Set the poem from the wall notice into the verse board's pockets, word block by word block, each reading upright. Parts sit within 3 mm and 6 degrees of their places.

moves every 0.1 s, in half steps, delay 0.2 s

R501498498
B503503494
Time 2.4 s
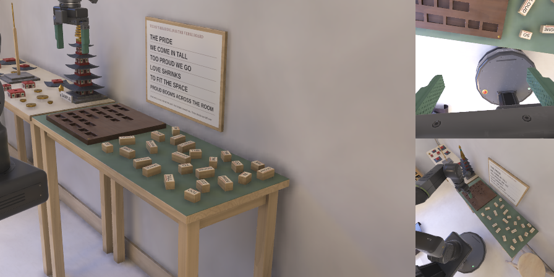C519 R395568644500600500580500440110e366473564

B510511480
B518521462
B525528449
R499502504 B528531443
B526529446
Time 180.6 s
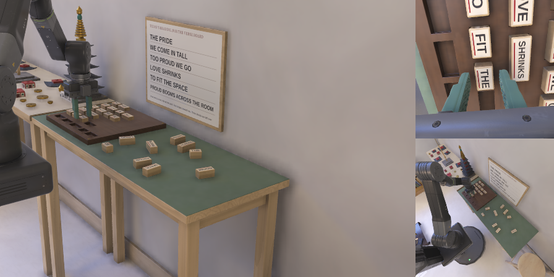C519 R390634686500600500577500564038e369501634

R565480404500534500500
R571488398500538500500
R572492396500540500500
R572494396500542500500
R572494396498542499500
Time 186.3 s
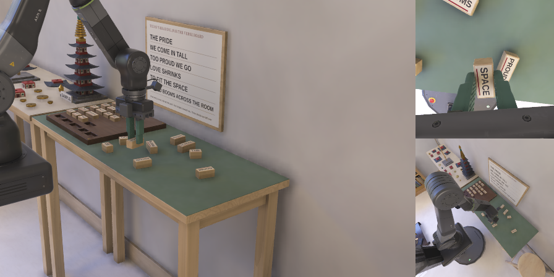C519 R447626605501600499583499444023e407485592

R425496607502446501500
R425498607502446501500
R424502605502446501500
R426504605502446501500
R426504605501446502500
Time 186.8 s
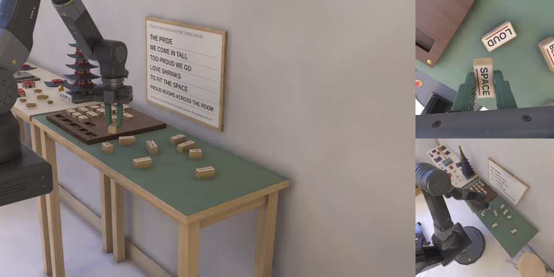C519 R426625634501600499600499490023e392485606

R428506606501446502500
R431508603502448501500
R433510593500448500500
R445510576500452500500
R460510559502460501500
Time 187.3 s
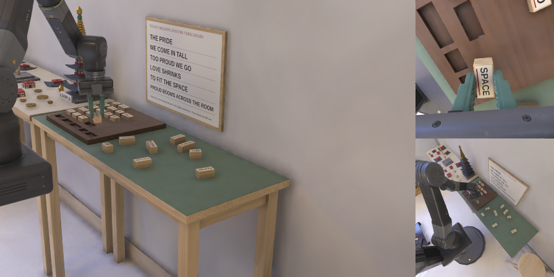C519 R406627663500600500592500540023e379490619

R474512538501472502500
R486510521501482502500
R494506507502492501500
hold
hold
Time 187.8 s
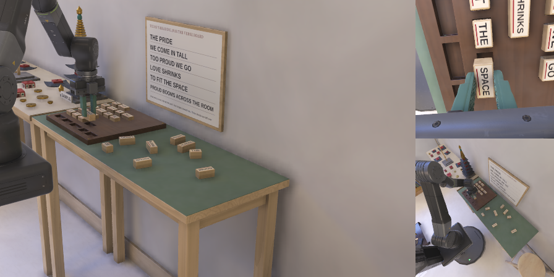C519 R398630675500600500577500564023e373495628

hold
hold
hold
R501498496
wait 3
R501510498
R500522500502498501500
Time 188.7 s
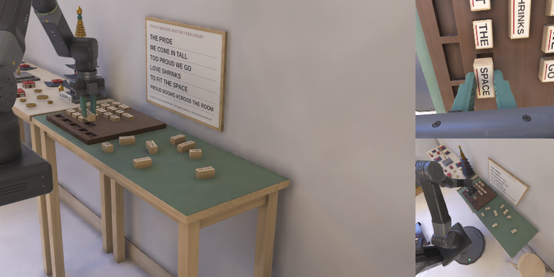C519 R398630675500600500577500564023e373495628

R500516500
R501504498
hold
hold
hold
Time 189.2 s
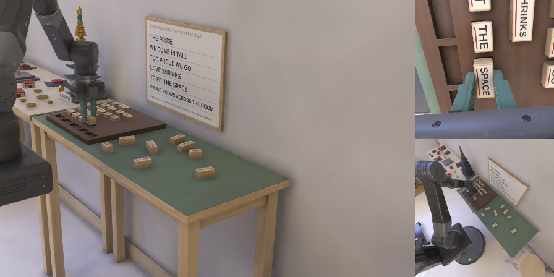C519 R398633675500600501576500565023e374497630

R501502498
R502506499
R502506499
R501506498
R501506498
R501506498
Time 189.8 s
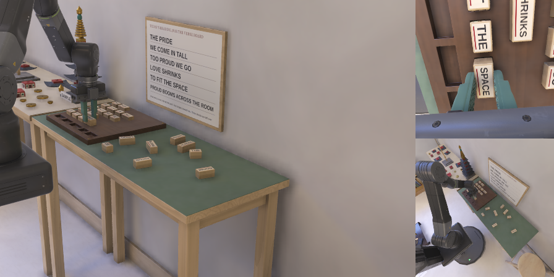C519 R398635675500600501576500565023e374498631

R501506498
R499506498
hold
hold
hold
